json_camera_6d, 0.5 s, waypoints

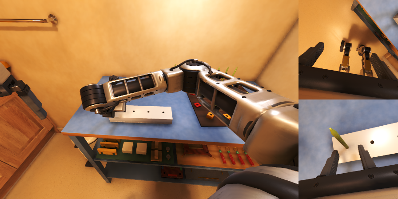R -140 39 510, 2 21 98, 100 3 -3, 46. L -310 50 255, 0 76 65, 90 -29 34, 110. Camera 1258, 0 -76 -65
{"right": {"position": [-0.140, 0.039, 0.510], "rotation": [0.036, -0.978, 0.207, 0.999, 0.030, -0.030], "gripper": 0.046}, "left": {"position": [-0.310, 0.050, 0.255], "rotation": [-0.444, -0.584, 0.680, 0.896, -0.289, 0.337], "gripper": 0.110}}

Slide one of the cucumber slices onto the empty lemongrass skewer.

{"right": {"position": [-0.036, 0.033, 0.490], "rotation": [0.036, -0.977, 0.208, 0.999, 0.030, -0.032], "gripper": 0.046}, "left": {"position": [-0.310, 0.050, 0.255], "rotation": [-0.444, -0.584, 0.680, 0.896, -0.289, 0.337], "gripper": 0.110}}
